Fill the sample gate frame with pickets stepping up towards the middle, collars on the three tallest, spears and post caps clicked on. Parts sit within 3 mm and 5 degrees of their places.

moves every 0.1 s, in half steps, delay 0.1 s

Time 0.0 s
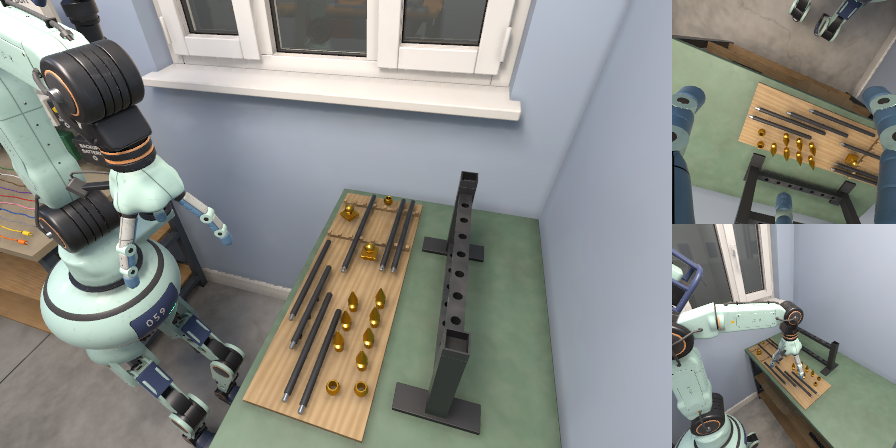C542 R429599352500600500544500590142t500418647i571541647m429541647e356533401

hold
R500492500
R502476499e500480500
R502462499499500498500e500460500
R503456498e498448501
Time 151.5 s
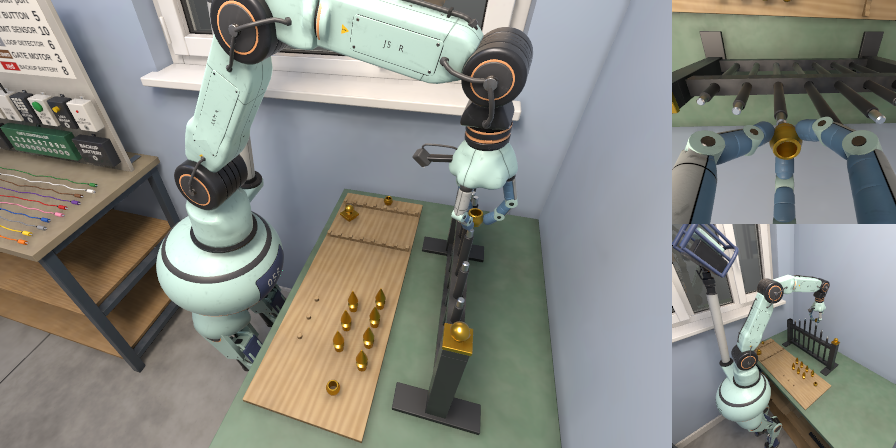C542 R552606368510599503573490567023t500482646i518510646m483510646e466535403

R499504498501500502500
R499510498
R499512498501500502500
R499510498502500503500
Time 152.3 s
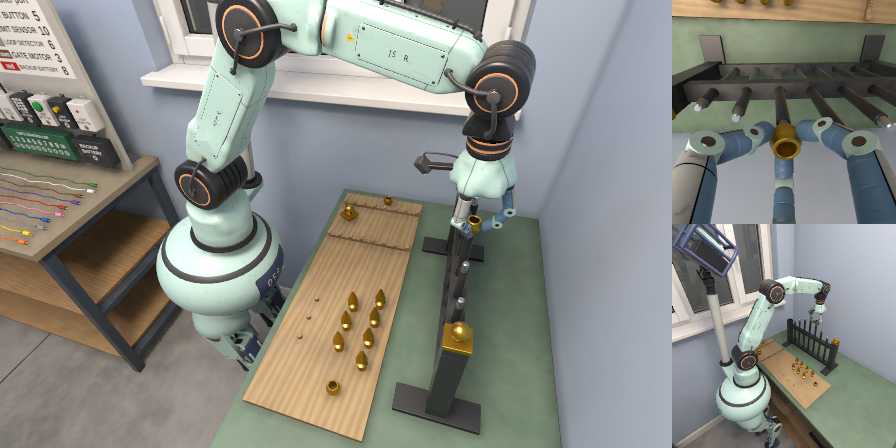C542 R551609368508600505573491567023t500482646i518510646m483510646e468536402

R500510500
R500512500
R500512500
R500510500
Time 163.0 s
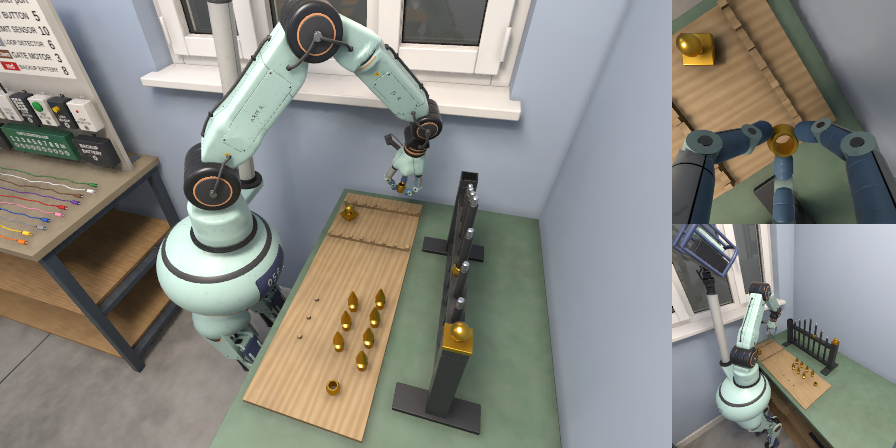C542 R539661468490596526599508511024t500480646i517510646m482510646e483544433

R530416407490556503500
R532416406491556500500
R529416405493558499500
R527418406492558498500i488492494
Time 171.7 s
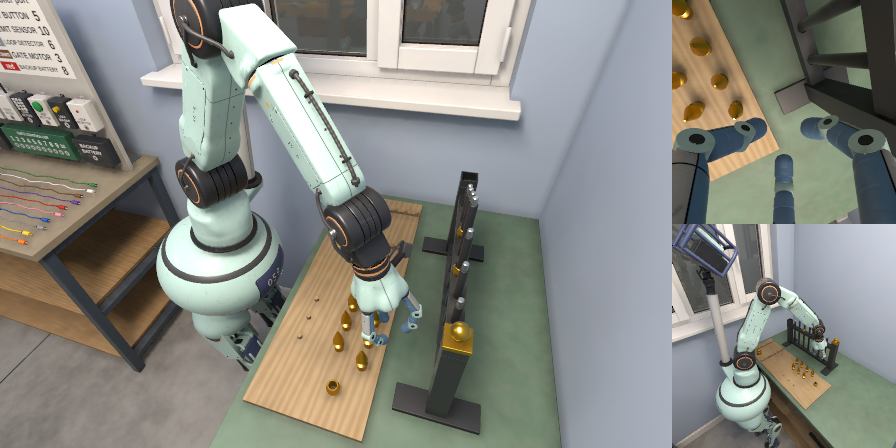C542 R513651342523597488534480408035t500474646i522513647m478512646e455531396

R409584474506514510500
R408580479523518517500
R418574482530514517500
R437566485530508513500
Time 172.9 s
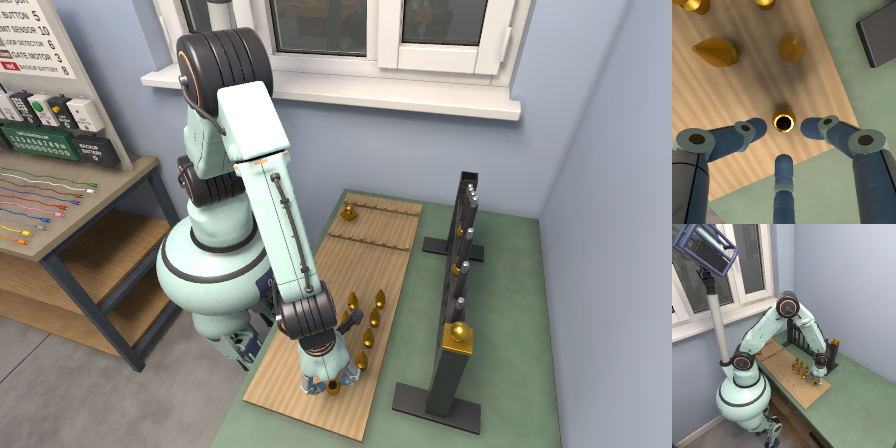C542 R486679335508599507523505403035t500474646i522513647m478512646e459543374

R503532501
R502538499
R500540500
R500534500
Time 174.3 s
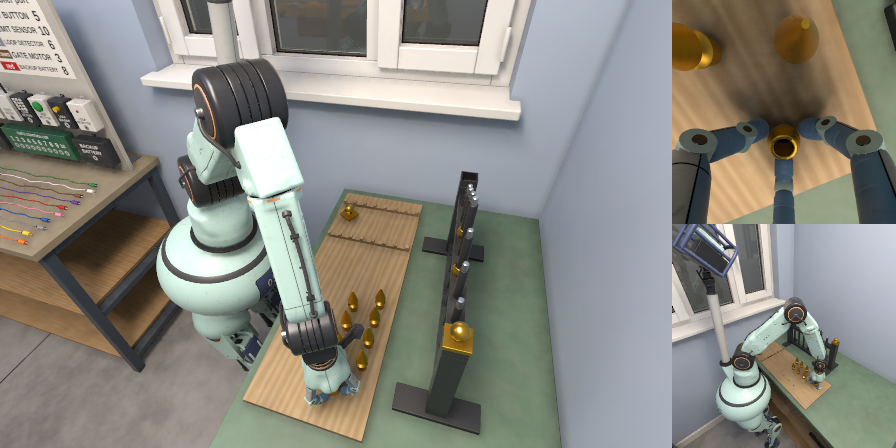C542 R486691335508599507523505403030t500477646i520511647m480511646e463551367

Rt500504500i495498500m503498500
Rt500499500i499500500m501499500
Rt500504498i494497497m505497497
Rt500508496i489493494m510495495
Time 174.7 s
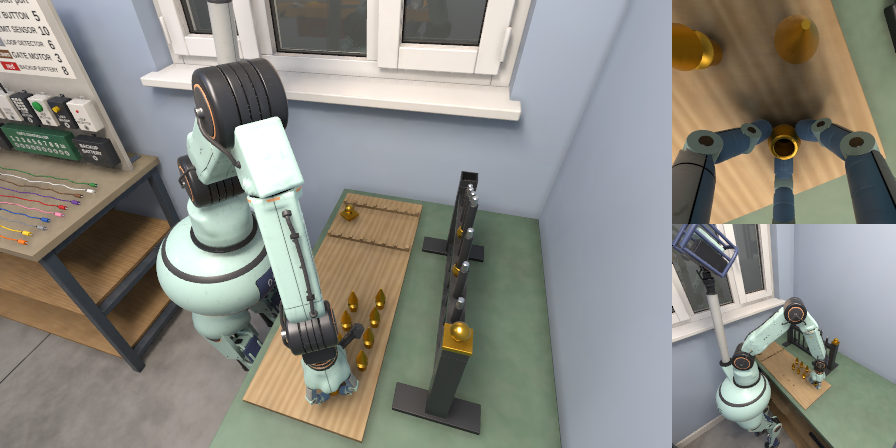C542 R486691335508599507524505403027t500478647i518510648m481510647e463551367

Rt500512495i486491492m514493493
hold
hold
hold
R500494500
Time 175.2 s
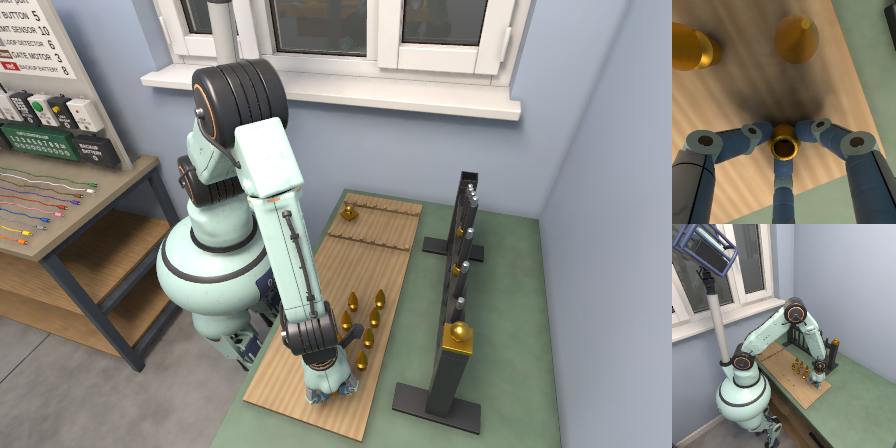C542 R486691335508599507524505403023t500480646i517510646m482509646e463551367

R500486500500498500500
R505468501502498499500
R515448505503496498500
R530426513507490496500
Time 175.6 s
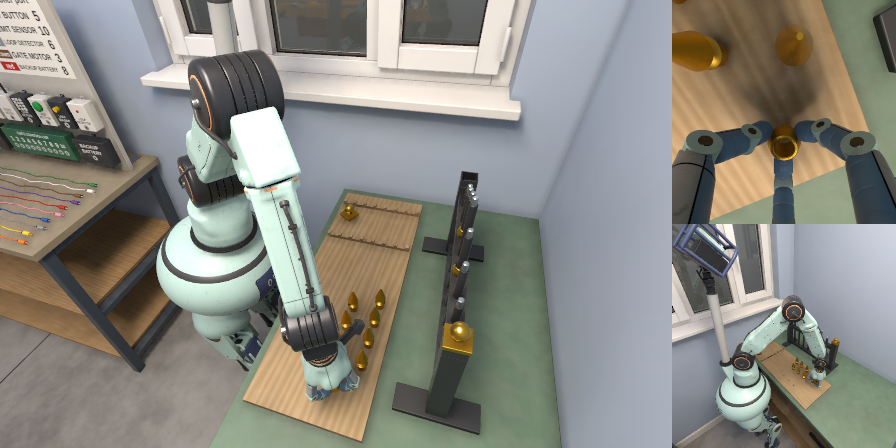C542 R487686335508599508525505403023t500480646i517510646m482509646e462549369

R548410519510484494500
R561402527510480494500
R574398534510476494500
R578396536510474494500
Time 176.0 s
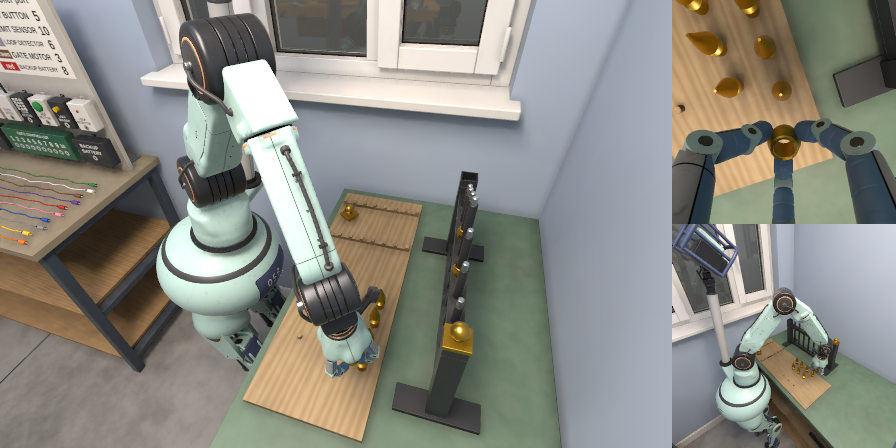C542 R499666340511598515537510408023t500480646i517510646m482509646e459541379

R578396536508474493500
R576394537505476493500
R572394537505476493500
R571392540504474491500
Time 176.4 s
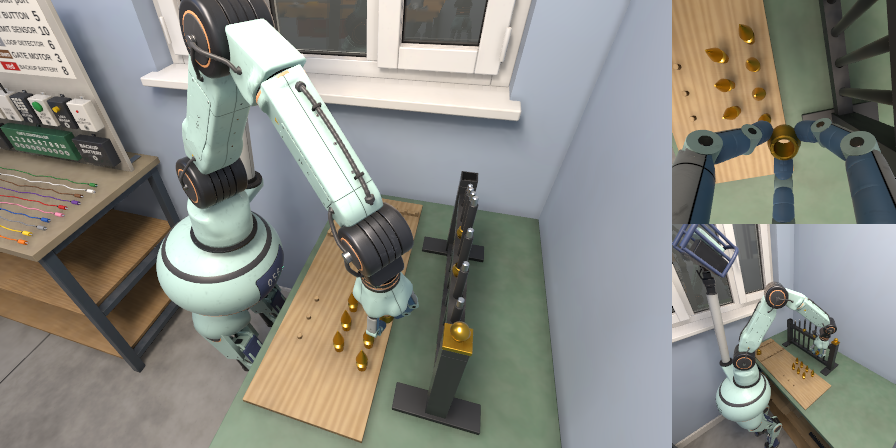C542 R515643349512597521554511417023t500480646i517510646m482509646e459535389

R572392542502470492500
R571394547501468493500
R572398553498466497500i487491493m513495494
R573402560495462499500
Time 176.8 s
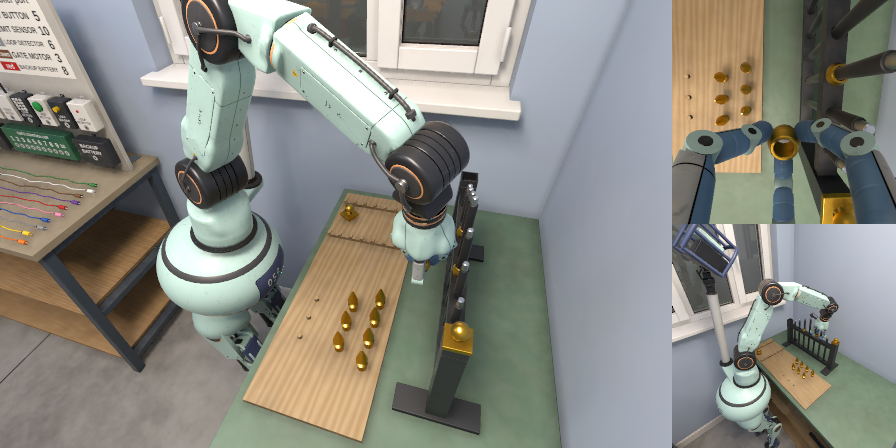C542 R531619359511597523572508431023t500480646i517510646m482509646e458533396

R575408563492460498500
R577418567488460500500
R576432569486460503500
R565462562485466506500
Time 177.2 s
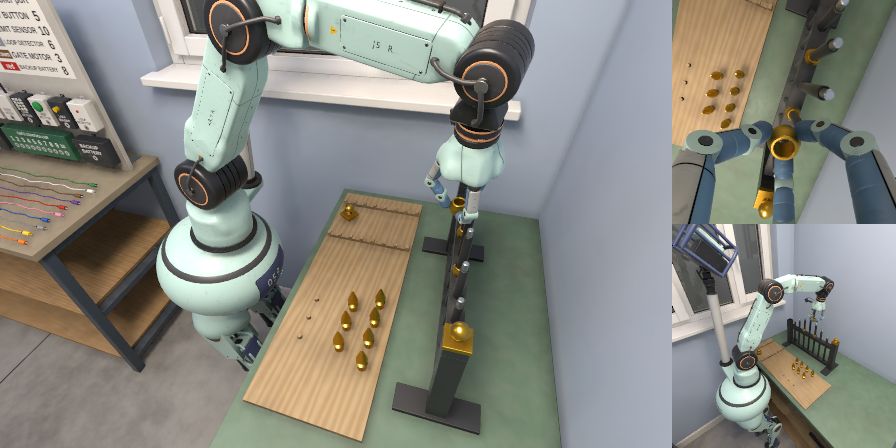C542 R547599373505598518589504455023t500480646i517509646m483510646e465534401

R549490546487476505500
R531506526493486504500
R513514511498494501500
R503510501500498500500
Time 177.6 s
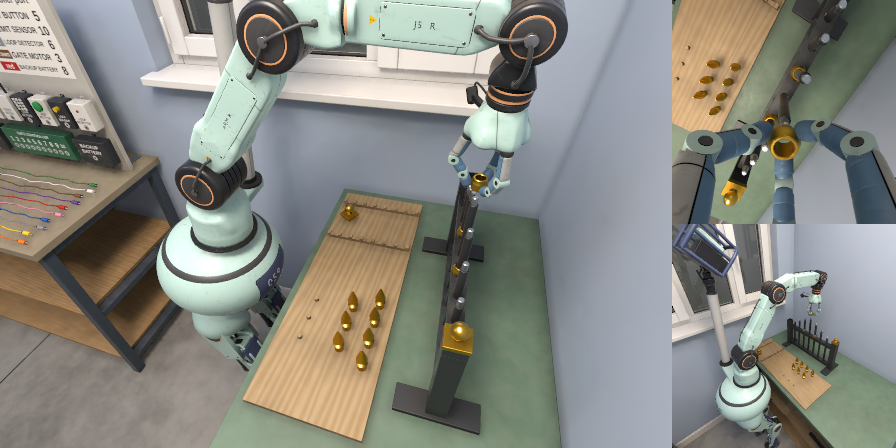C542 R556597381499599510595505469023t500480646i517509646m483510646e474539404

hold
hold
hold
R500504500
R500506500
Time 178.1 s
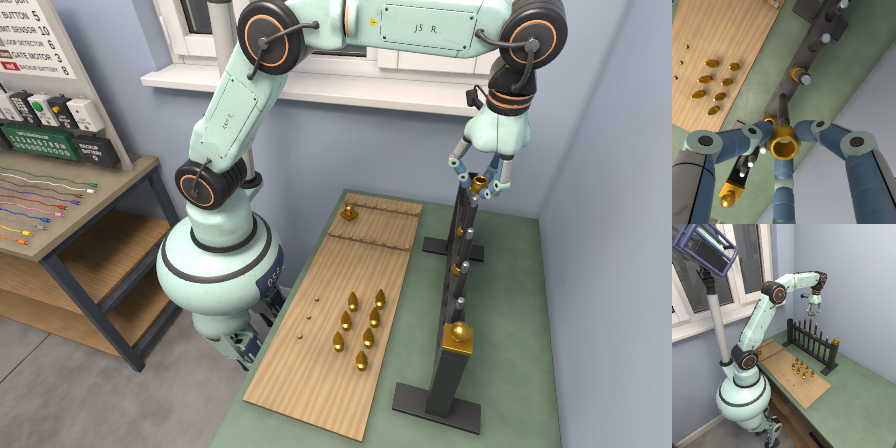C542 R556598381499599510595504470023t500480646i517509646m483510646e474539404

R500508500
R499510498
R499510498
R500510500
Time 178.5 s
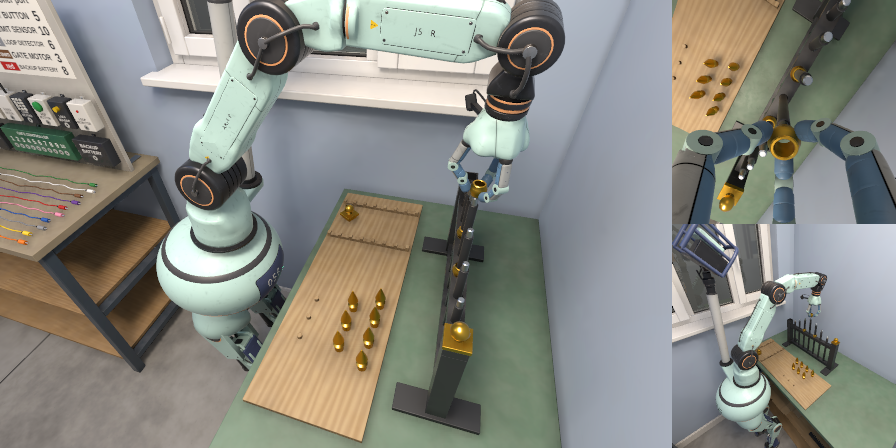C542 R556600381499599510595504470023t500480646i517509646m483510646e474539404

R500512500
R500510500
R500510500
R500510500
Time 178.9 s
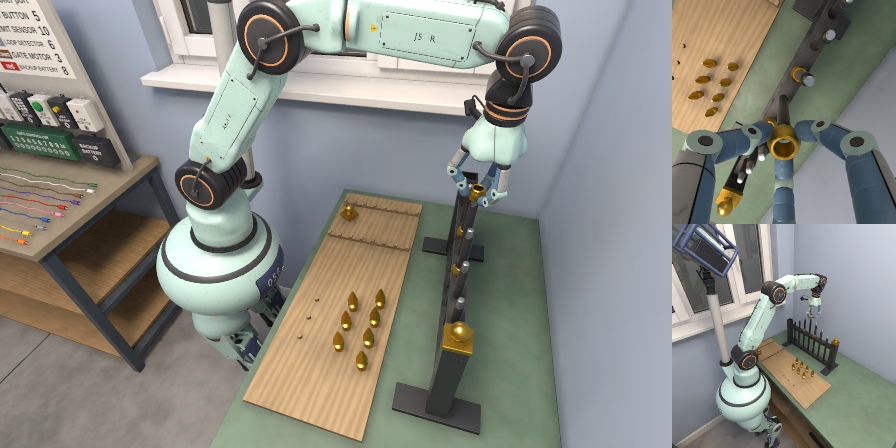C542 R556602381499599510595504470023t500480646i517509646m483510646e474539404

R500510500
R500510500
R500510500
R500510500
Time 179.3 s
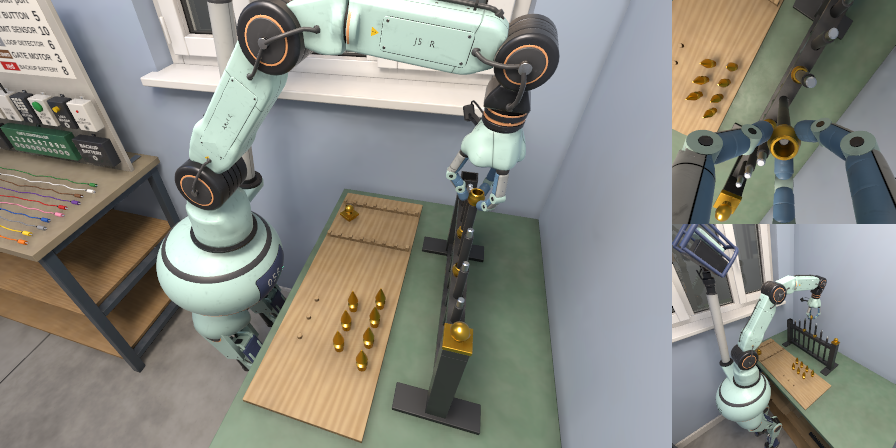C542 R556605381499599510595504470023t500480646i517509646m483510646e474539404

R500510500
R500510500
R500508500
hold
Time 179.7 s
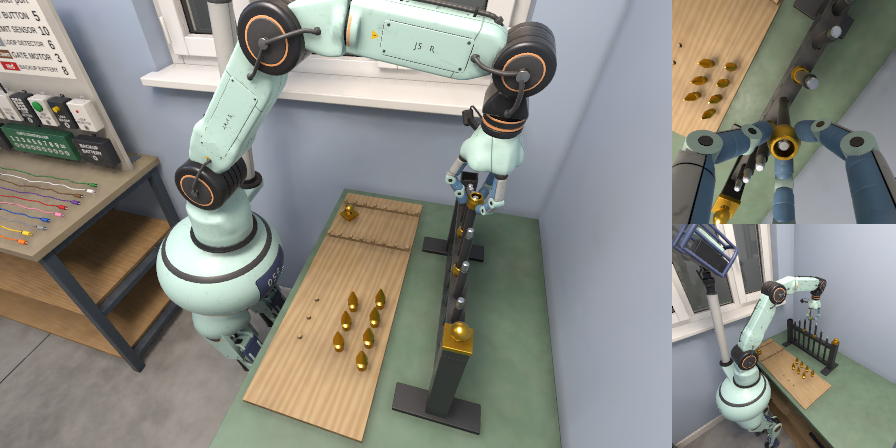C542 R556607381499599510595505470023t500480646i517509646m483510646e474539404

hold
hold
R500510500
R500524500
R500542500
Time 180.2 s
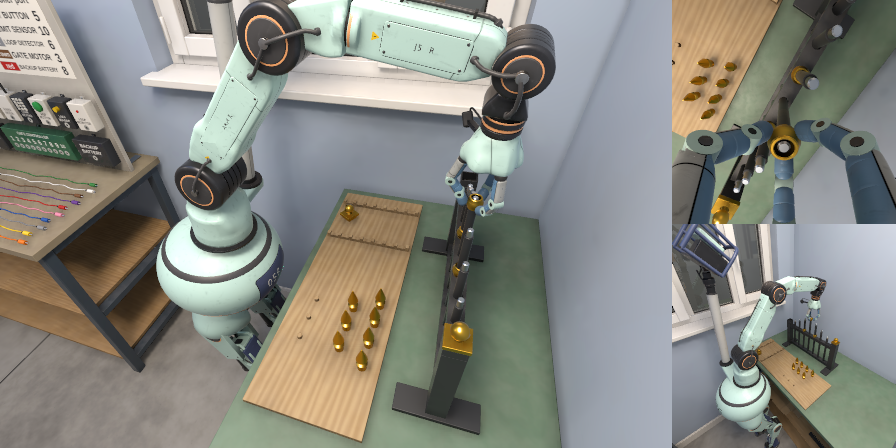C542 R556608381499599510595504470023t500480646i517509646m483510646e474539404

R500554500
R500556500
R500554500
R500546500
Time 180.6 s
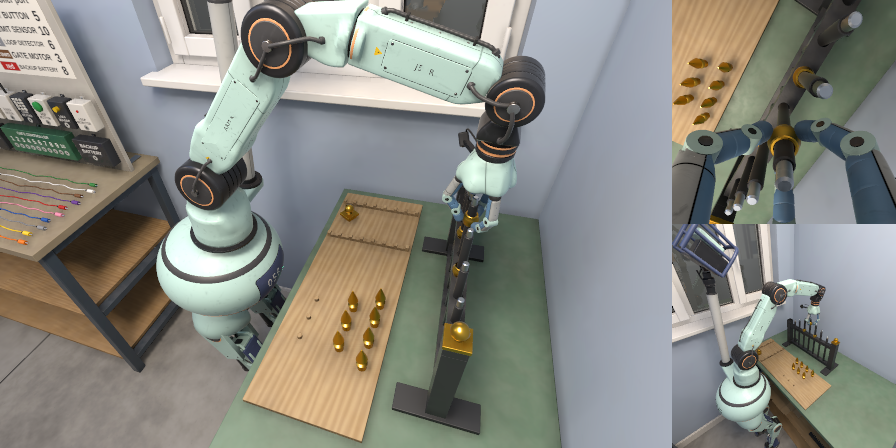C542 R556619381498599510595505470023t500480646i517509646m483510646e476540403

R500534500
R500520500
R500510500
R500504500
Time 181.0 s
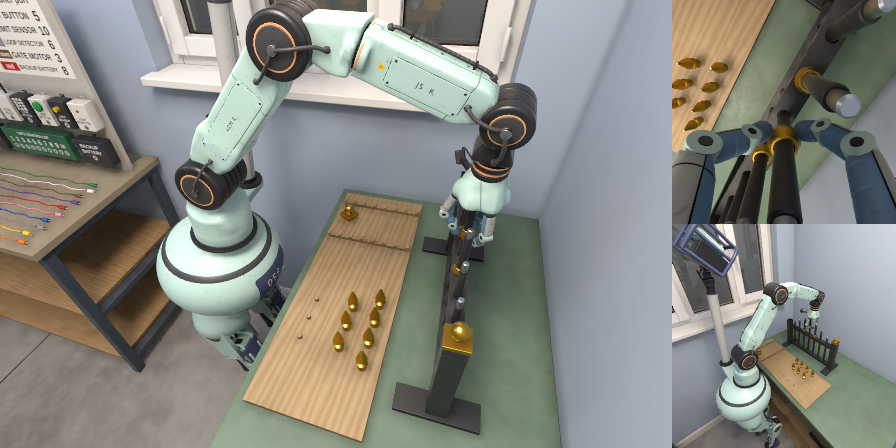C542 R556627381499599510595505470023t500480646i517509646m483510646e477542403

R500502500
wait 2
Rt500507497i490493495m510496496
Rt500502499i496498499m503498499
Rt500499500i501501500m499501500
